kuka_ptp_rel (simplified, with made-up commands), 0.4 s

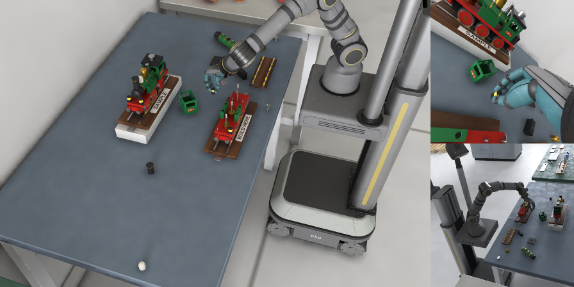R joints -24 26 27 91 -53 65 97, 463 276 106, 0 0 -100, 90 -43 0, 5, tips 13 32 105, 20 50 105, 6 50 105. Torso joints 465. Base. Camera 117 1343 1061, 21 -64 -74, -95 -30 -1

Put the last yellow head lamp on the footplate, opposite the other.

PTP_REL {A1 -12.86, A2 12.83, A3 2.31, A4 -23.85, A5 -2.43, A6 17.43, A7 3.08}
GRIP(0.0)
SET_thumb({thumb_x -0.1, thumb_y 1.1, thumb_z 0.0})
